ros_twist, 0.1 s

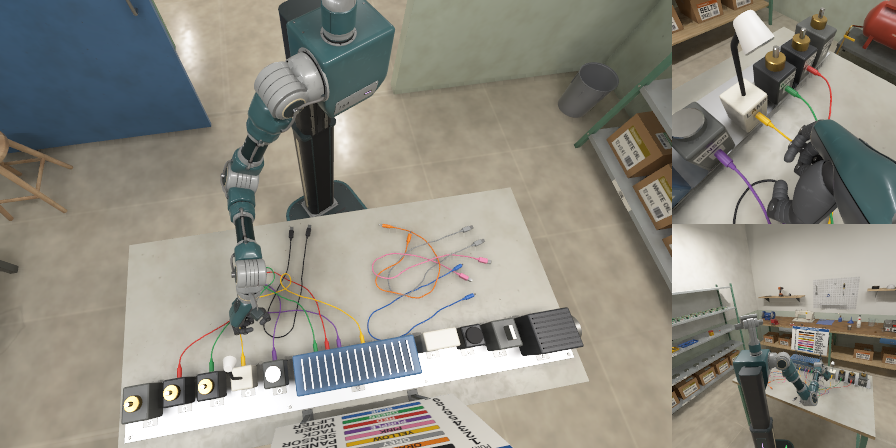R 397 -520 81, 43 18 -89, -13 -96 -26, 13, tips 17 27 107, 18 66 108, 6 43 74, -10 40 65, -22 39 59. Base. Camera 618 -411 1142, -31 23 -92, 57 82 1

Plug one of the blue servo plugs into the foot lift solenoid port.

twist: {linear: {x: 0.030, y: 0.273, z: 0.012}, angular: {x: -0.17, y: -0.02, z: 0.59}}
gripper: {position: 0.013}
thumb: {thumb_x: 0.000, thumb_y: 0.000, thumb_z: 0.000}
index: {index_x: 0.000, index_y: 0.000, index_z: 0.000}
middle: {middle_x: 0.000, middle_y: 0.000, middle_z: 0.000}
ring: {ring_x: 0.000, ring_y: 0.000, ring_z: 0.000}
little: {little_x: 0.000, little_y: 0.000, little_z: 0.000}
cmd_vel: {linear: {x: 0.000, y: 0.000}, angular: {z: 0.00}}
